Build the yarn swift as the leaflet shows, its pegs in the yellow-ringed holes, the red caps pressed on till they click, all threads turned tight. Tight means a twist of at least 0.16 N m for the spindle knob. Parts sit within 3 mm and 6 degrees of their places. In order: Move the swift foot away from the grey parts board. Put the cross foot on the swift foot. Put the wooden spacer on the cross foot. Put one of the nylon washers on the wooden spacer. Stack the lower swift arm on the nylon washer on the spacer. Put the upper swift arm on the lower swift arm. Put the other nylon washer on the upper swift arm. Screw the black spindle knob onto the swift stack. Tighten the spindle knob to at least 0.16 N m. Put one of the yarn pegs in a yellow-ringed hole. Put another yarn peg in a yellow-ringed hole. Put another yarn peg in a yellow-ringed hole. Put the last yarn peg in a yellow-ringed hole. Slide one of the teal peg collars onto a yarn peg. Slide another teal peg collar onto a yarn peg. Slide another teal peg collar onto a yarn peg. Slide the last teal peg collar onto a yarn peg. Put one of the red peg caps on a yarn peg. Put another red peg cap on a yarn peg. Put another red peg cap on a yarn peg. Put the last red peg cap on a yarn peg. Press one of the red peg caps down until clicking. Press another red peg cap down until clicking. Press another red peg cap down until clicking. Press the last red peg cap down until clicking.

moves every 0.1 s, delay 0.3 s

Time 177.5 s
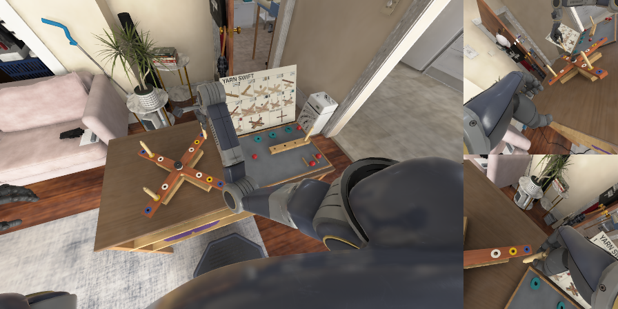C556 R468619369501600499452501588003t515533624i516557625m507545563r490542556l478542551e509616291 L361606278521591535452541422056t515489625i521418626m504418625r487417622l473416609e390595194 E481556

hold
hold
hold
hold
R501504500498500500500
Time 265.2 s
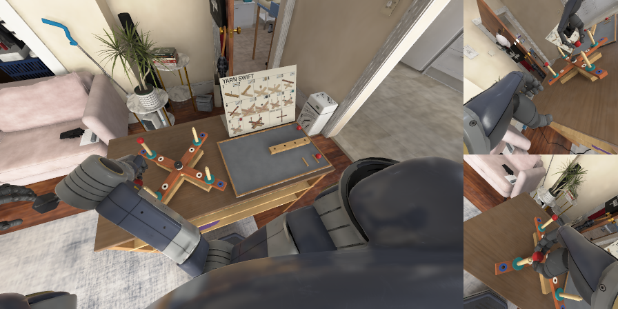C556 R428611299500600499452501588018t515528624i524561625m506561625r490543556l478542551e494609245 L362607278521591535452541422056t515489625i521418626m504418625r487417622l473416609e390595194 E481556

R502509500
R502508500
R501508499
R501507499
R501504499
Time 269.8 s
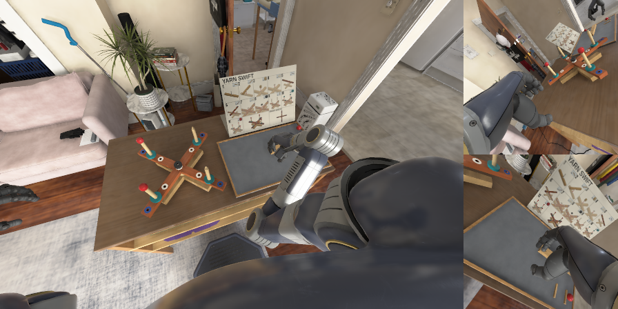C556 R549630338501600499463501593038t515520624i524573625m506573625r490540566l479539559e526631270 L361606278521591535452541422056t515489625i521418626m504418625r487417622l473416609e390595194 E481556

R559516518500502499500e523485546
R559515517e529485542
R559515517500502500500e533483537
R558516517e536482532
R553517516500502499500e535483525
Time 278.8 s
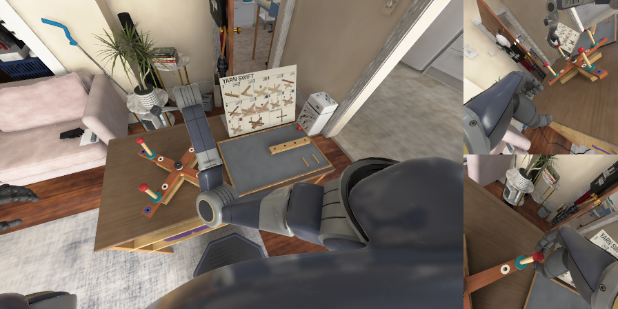C556 R459619368501600499469501595018t515528624i524561625m506562625r489543556l478541551e493607281 L362606278521591535452541422056t515489625i521418626m504418625r487417622l473416609e390595194 E481556

Rt500497500i500504500m500504500
Rt500493500i500509500m500510500r500499502l500499501
Rt500495500i500509500m500509500r500500504l501497503
Rt500497500i500507500r500498505l501498505
Rt500499500r500499503
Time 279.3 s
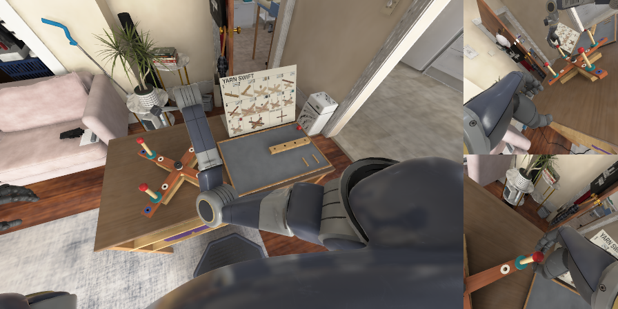C556 R459619368501600499469501595025t515525624i524564625m506565625r489543556l478541551e493607281 L362606278521591535452541422056t515489625i521418626m504418625r487417622l473416609e390595194 E481556

Rm500501500r500500502l500500502
Rr500500502l500500502
hold
R501495499t500503500i499499500m500498500r500499503l501500503
R501485499t501506500i499498500m500497499r500499500l501501500
R509475502501500500500t500500501i500499500m500499500r500500502l500500502
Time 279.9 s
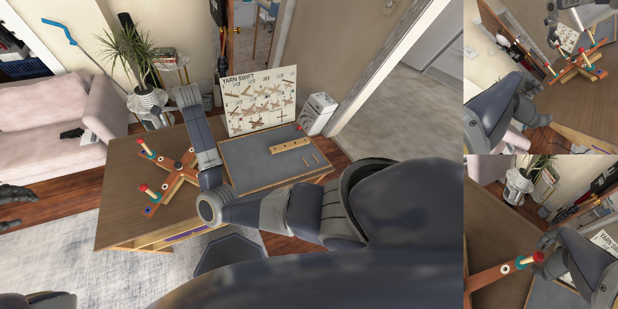C556 R459619368501600499469501595039t515520624i524574625m506574625r490542562l478539556e493607281 L362606278521591535452541422056t515489625i521418626m504418625r487417622l473416609e390595194 E481556

R523469505t500498500m500501500r500500502
R539476509501501500500t500497500
R552494513501502501500e504498514
R559511516501502501500e510506512
R560518516501502500500
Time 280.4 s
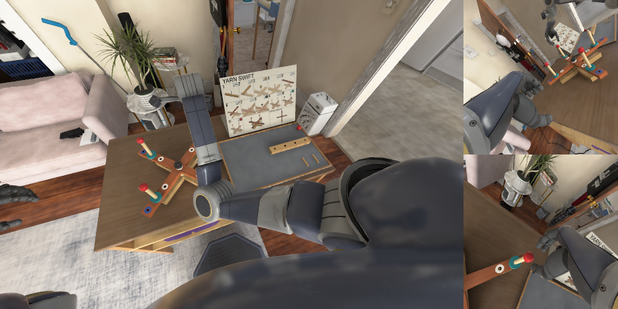C556 R464609369501600500469500595036t515522624i524573625m506573625r490541565l478539559e491603284 L362607278521591535452541422056t515489625i521418626m504418625r487417622l473416609e391595194 E481556

R559521515501502500500
R559522514501502500500
R559522515501503500500
R558522515501503501500e516504515
R558522515502502501500e516502516
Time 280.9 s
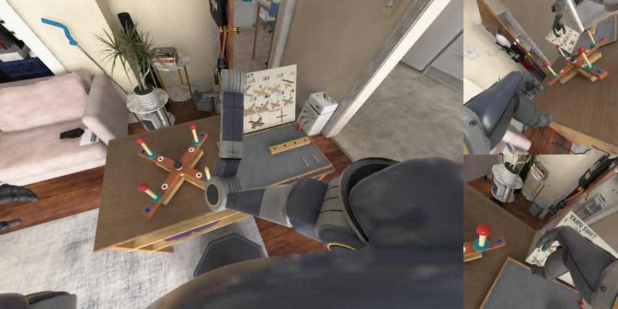C556 R494613377500600502472498596038t515520624i524573625m506573625r490541566l478539560e498608290 L361606278521591535452541422056t515489625i521418626m504418625r487417622l473416609e390595194 E481556

R559522515502502500500e518502518
R559522515501502500500e520500520
R558522515501502500500e521499521
R558522514502502501500e523498522
R559522515502502501500e524496523
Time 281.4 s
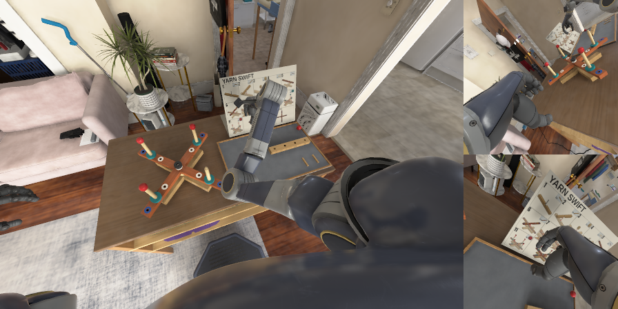C556 R525624386499600504477496597038t515520624i524573625m506573625r490541566l478539560e509613297 L361606278521591535452541422056t515489625i521418626m504418625r487417622l473416609e390595194 E481556

R559521515502503500500e526493523
R558521515e529492523
R558522515502502500500e532490523
R559522515502503500500
R556521514
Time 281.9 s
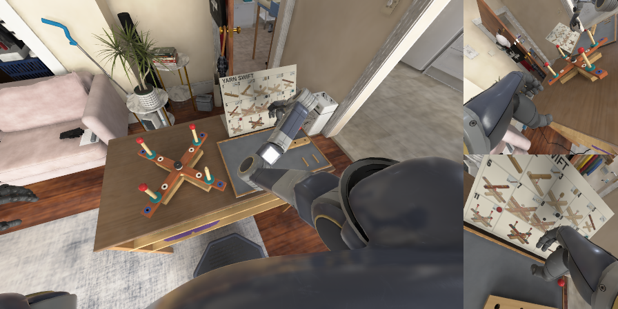C556 R557636394499600506481493598038t515520624i524573625m506573625r490541566l478539560e522612308 L361606277521591535452541422056t515489625i521418626m504418625r487417622l473416609e390595194 E481556

R552519513502502500500
R543515512
R531511508501501500500
R518507504501501500500
R507503502
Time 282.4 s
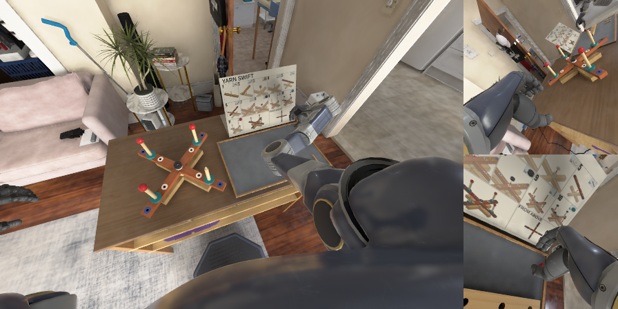C556 R587648402498600509484491598038t515520624i524573625m506573625r490541566l478539560e542607319 L361606277521591535452541422056t515489625i521418626m504418625r487417622l473416609e390595194 E481556

R501501500
hold
hold
hold
hold
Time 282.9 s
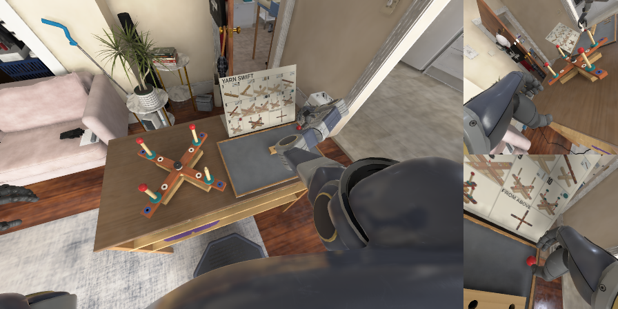C556 R596651405498600510486490598038t515520624i524573625m506573625r490541566l478539560e551604321 L361606277521591535452541422056t515489625i521418626m504418625r487417622l473416609e390595194 E481556

R500501500
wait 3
R502505500500504500500
R503509501500507500500
R503516501500507500500
R502521501500505500500t500504500i500497500m500496500
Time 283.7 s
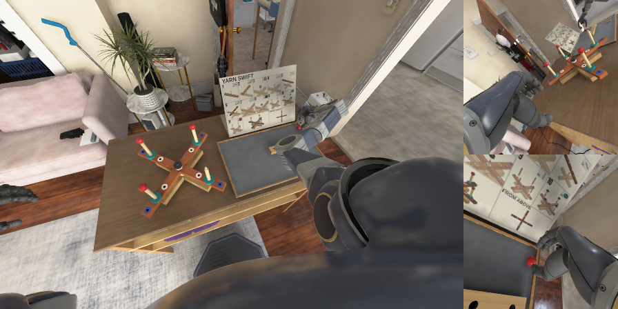C556 R596651405498600510486490598038t515520624i524573625m506573625r490541566l478539560e550604321 L361606277521591535452541422056t515489625i521418626m504418625r487417622l473416609e390595194 E481556

R501520500500503500500t500505500i500496500m500495500
R501515499i500496500m500495500e498499501
R501508499t500504500i500496500m500495500
Rt500504500i500496500m500495500
Rt500504500i500496500m500495500
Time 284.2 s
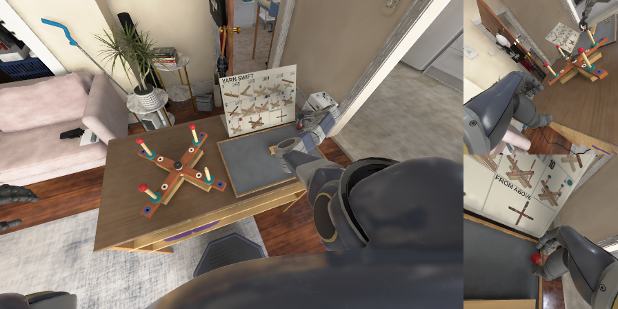C556 R597658406499600509495491599034t515522624i524571625m506571625r490541566l478539560e550606319 L361606277521591535452541422056t515489625i521418626m504418625r487417622l473416609e390595194 E481556

Rt500504500i500496500m500495500
Rt500499500i500496500m501500500
Ri500496500m500501500
Rt500501499i500499500m500498499
Rt500509498i499499499m500495498r500500499l501501499
